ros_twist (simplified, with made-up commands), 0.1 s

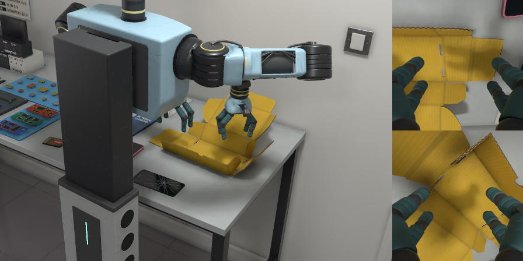R 366 -167 126, 0 0 -100, -75 66 0, 72, tips 19 -44 131, 19 44 131, -19 44 131, -19 -44 131. L 319 46 111, 10 -1 -99, 0 100 -1, 86, tips 19 51 131, 19 -51 131, -19 -52 131, -19 51 131. Base. Camera -972 -872 986, 73 47 -50, 56 -83 5

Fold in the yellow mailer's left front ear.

right_twist: {linear: {x: -0.001, y: 0.032, z: -0.059}, angular: {x: 0.00, y: 0.00, z: 1.42}}
right_gripper: {position: 0.072}
right_thumb: {thumb_x: 0.000, thumb_y: 0.000, thumb_z: 0.000}
right_index: {index_x: 0.000, index_y: 0.000, index_z: 0.000}
right_middle: {middle_x: 0.000, middle_y: 0.000, middle_z: 0.000}
right_ring: {ring_x: 0.000, ring_y: 0.000, ring_z: 0.000}
left_twist: {linear: {x: -0.090, y: 0.099, z: -0.090}, angular: {x: 0.00, y: 0.00, z: 0.00}}
left_gripper: {position: 0.086}
left_thumb: {thumb_x: 0.000, thumb_y: 0.000, thumb_z: 0.000}
left_index: {index_x: 0.000, index_y: 0.000, index_z: 0.000}
left_middle: {middle_x: 0.000, middle_y: 0.000, middle_z: 0.000}
left_ring: {ring_x: 0.000, ring_y: 0.000, ring_z: 0.000}
cmd_vel: {linear: {x: 0.000, y: 0.000}, angular: {z: 0.00}}
